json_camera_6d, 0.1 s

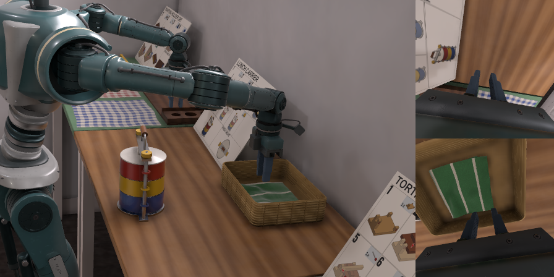R 151 96 1789, -7 93 36, 31 36 -88, 30. L -108 -118 2228, -8 93 35, -95 3 -30, 22. Base. Camera 1668, 8 -93 -35
{"right": {"position": [0.151, 0.096, 1.789], "rotation": [0.949, -0.046, 0.311, 0.306, 0.362, -0.880], "gripper": 0.030}, "left": {"position": [-0.108, -0.118, 2.228], "rotation": [0.294, 0.355, -0.887, -0.952, 0.028, -0.305], "gripper": 0.022}, "base": [0.000, 0.000, 0.000]}

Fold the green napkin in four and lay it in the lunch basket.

{"right": {"position": [0.163, 0.046, 1.783], "rotation": [0.948, -0.043, 0.315, 0.309, 0.361, -0.880], "gripper": 0.065}, "left": {"position": [-0.108, -0.118, 2.228], "rotation": [0.294, 0.355, -0.887, -0.952, 0.028, -0.304], "gripper": 0.022}, "base": [0.000, 0.000, 0.000]}
